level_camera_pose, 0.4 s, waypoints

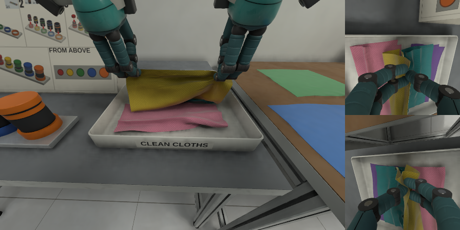R 105 84 250, 3 94 35, -6 35 -93, 0, tips 0 0 144, 12 10 147, -12 16 144. L -89 90 254, 3 94 35, 7 -35 94, 0, tips 0 14 143, 12 1 143, -12 4 144. Base. Head 0 40. Camera 198, 0 64 77, 100 0 0
R526521313503594535494535407000t500500500i500500500m500500500 L478523313503594535507465594000t500500500i500500500m500500500 B500500500 E500500

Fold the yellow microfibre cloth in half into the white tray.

R526523312502594535494535407000t500512494i500487494m500496499 L478525312503594534507465594000t500494497i500503499m500507496
